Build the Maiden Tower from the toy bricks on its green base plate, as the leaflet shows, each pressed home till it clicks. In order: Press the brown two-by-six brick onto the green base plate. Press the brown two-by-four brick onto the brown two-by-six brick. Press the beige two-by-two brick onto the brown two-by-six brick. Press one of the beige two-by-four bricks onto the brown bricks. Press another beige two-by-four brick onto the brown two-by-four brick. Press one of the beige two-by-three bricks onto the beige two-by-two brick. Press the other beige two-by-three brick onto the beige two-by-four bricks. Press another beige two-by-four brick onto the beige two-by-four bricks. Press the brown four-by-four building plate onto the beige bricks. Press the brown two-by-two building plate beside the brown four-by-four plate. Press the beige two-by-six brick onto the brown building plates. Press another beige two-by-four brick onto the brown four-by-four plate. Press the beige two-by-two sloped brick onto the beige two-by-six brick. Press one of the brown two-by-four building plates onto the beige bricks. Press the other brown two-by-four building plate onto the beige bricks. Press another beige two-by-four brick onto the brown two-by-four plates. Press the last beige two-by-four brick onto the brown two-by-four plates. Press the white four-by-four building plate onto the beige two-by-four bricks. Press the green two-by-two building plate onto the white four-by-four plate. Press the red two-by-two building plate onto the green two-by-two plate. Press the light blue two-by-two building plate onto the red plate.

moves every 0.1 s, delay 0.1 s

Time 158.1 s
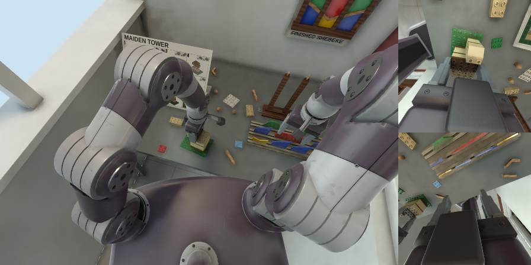C561 R579646320500600500585500448071e553539279 L495674339498600500543500590064e477559306

L499503499500500499500
L499499499501500499500
hold
hold
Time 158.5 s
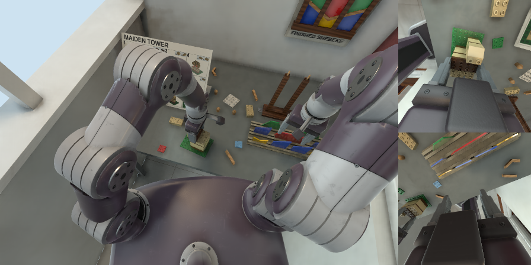C562 R579646320500600500585500448071e553539278 L495674338499600499543501590063e477558305

L499499498501500500500
hold
L500499499
hold
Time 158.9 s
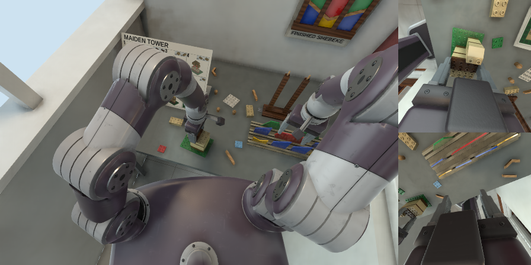C562 R579646320500600500585500448071e553539278 L495674338500600500543500590063e477558305

L499499500500501500514
L499499499500500500508
L499499499
hold
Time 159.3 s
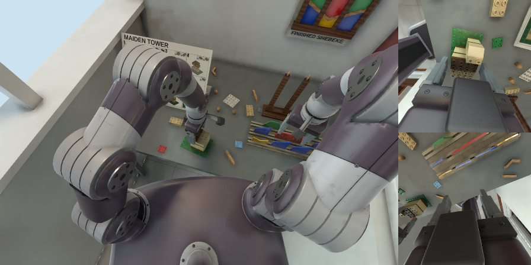C562 R579646320500600500585500448071e553539278 L495674338499600500543500590072e477558305

hold
hold
L498488500501501499500
L493478503501502499500
L479477513500506500500
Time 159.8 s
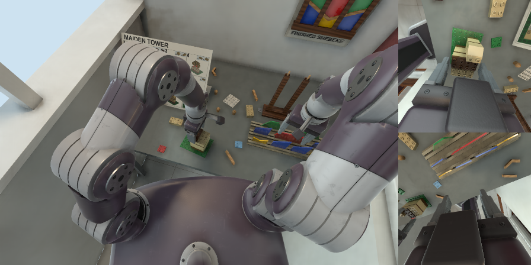C562 R579646320500600500585500448071e553539278 L495671338500600501544499590071e476557304

L464483522499511501504
L452491530500516500500
L447500534500520500500
L445506536500523501500
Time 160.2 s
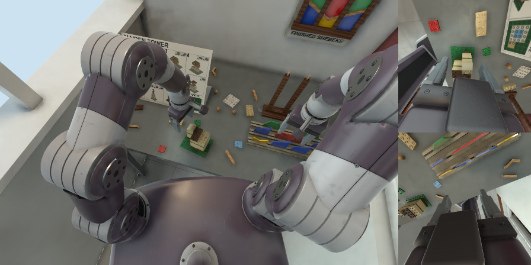C562 R579646320500600500585500448071e553539278 L479665348501600500559499580075e467553305

L444509536500526501500
L445511535501527501500
L444513535501528501500
L445515535501527501500
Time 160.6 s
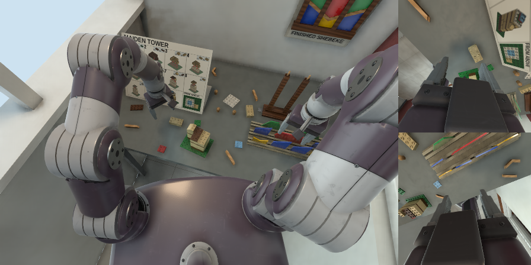C562 R579646320500600500585500448071e553539278 L456669363501600500585500553075e455560315

L445517535501527501500
L446519534501525501500
L447520533501522501500
L453519530501517501500
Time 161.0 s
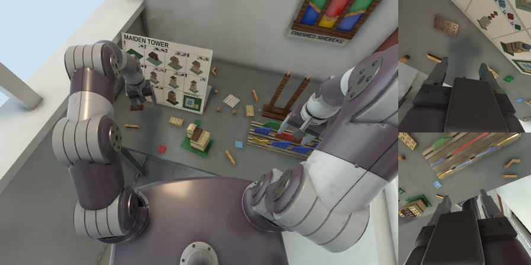C562 R579646320500600500585500448071e553539278 L434677377501600499598499518075e442572324

L460519526501513501500
L474517517501508501500
L485514509502504501500
L493508503
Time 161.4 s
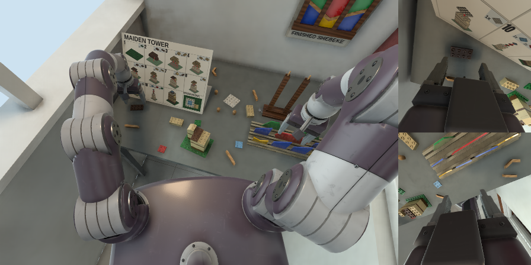C562 R579646320500600500585500448071e553539278 L420684386500600499600500501075e434587330

L498502501501500500500
hold
hold
hold
hold
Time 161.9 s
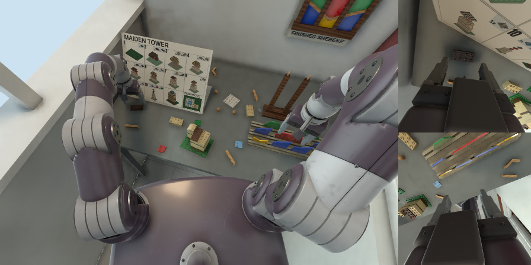C562 R579646320500600500585500448071e553539278 L419686387500600500600500501075e432590331

L501499499
hold
hold
hold
L498509499500499500500
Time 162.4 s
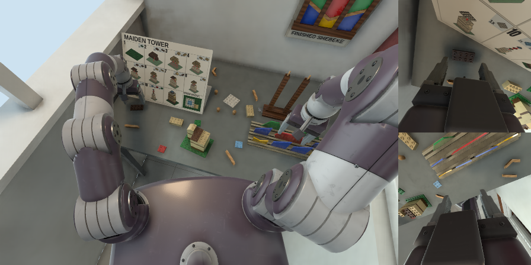C562 R579646320500600500585500448071e553539278 L419686387500600500600500501075e432590331

L496519499500497500500
L497522499
L499519500
L500513499
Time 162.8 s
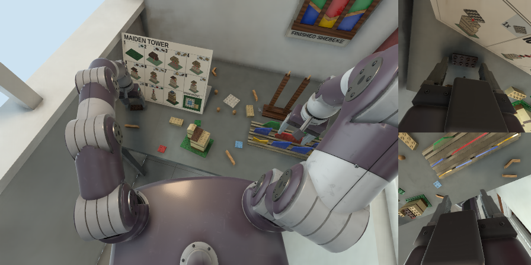C562 R579646320500600500585500448071e553539278 L418693387500600500600500504075e432595332

L500508499
L500503499
hold
hold
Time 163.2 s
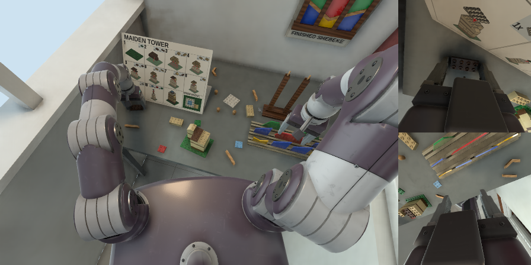C562 R579646320500600500585500448071e553539278 L418697387500600500600500504075e431598333

hold
L500499499500500500460
L500499499500500500460
L500499499500500500460
L500499499500500500490
L500499499500500500490
L500499499500500500490
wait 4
L500487499
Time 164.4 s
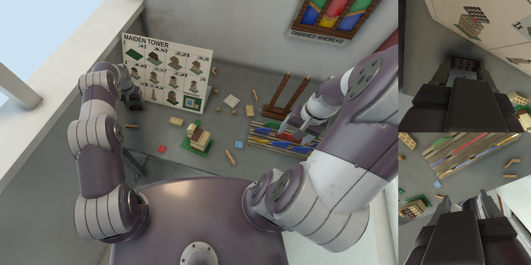C562 R579646320500600500585500448071e553539278 L418697387500600500600500504063e431598333

L502476499
L508472494500498500500
L517475488500496500500
L530476480500492500500
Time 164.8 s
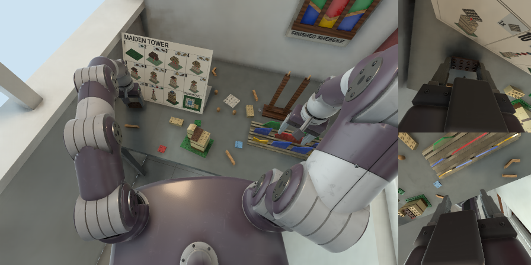C562 R579646320500600500585500448071e553539278 L419689387500600500600500505063e433591331

L540475474499488500500
L546474470499485500500
L549474468499483499500
L549476467499481499500
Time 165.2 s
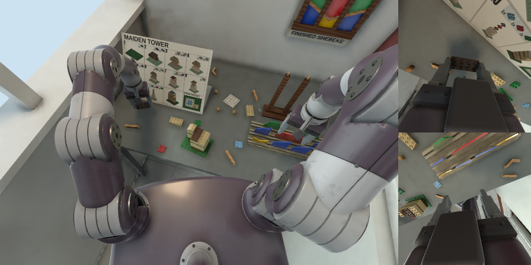C562 R579646320500600500585500448071e553539278 L434679377499600501598501520063e441575326

L549478467499479499500
L550479467499478499500
L550480466499477499500
L551482466499477499500
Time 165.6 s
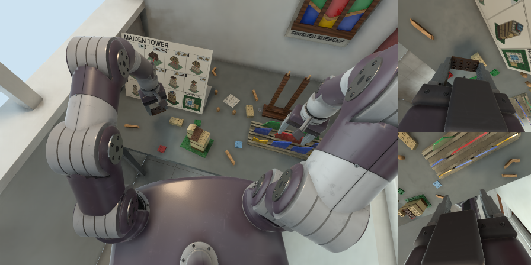C562 R579646320500600500585500448071e553539278 L455670364499600501588500548063e453561316

L552483466499477499500
L551486466499479499500
L551489466499480499500
L552493466499482499500
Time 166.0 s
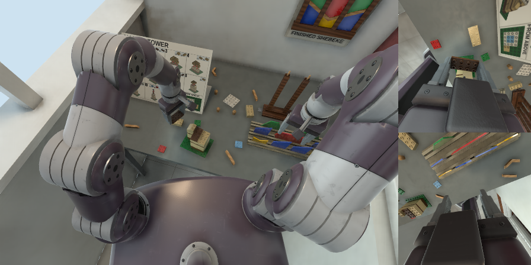C562 R579646320500600500585500448071e553539278 L476663351499600501568500574063e464553306

L551499466499483499500
L543508470500487499500
L533515477500490499500
L521518486
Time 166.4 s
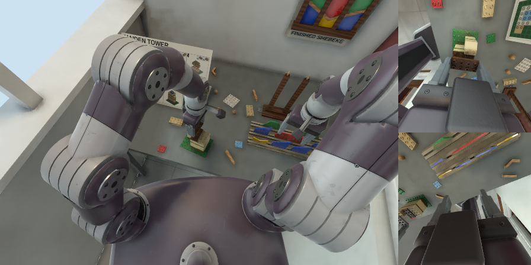C562 R579646320500600500585500448071e553539279 L496663338499600501548500587063e474552299

L510517494500497499500
L503510498
hold
hold
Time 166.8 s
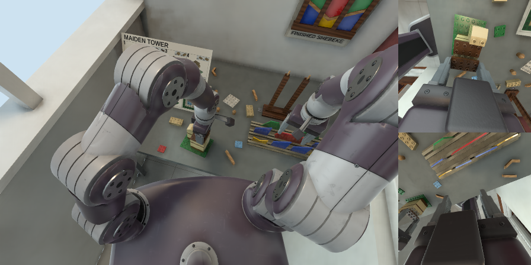C562 R579646320500600500585500448071e553539278 L502669334500600500543500590063e479556300

hold
hold
L499500499
L498500499
hold
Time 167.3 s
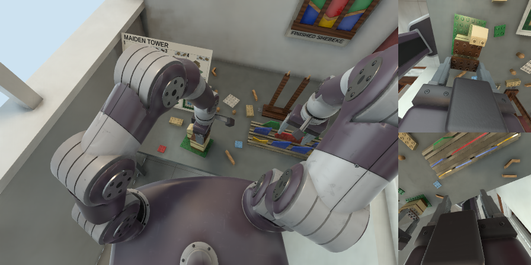C562 R579646320500600500585500448071e553539278 L502670334500600501543500590063e479556300

hold
hold
L500503500
L500507500
L500507500
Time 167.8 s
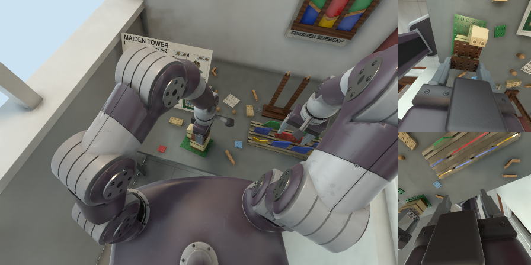C562 R579646320500600500585500448071e553539279 L502671334500600500543500590063e480556301

L499504499
L499502499
L498502500
L498503500
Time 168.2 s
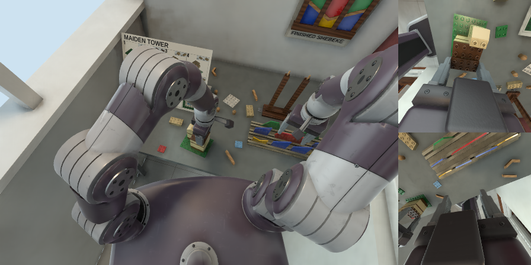C562 R579646320500600500585500448071e553539278 L502673334500600500543500590063e480557302

L499505500
L499506499501500499500
L499508499502500498500
L499510499502500499500
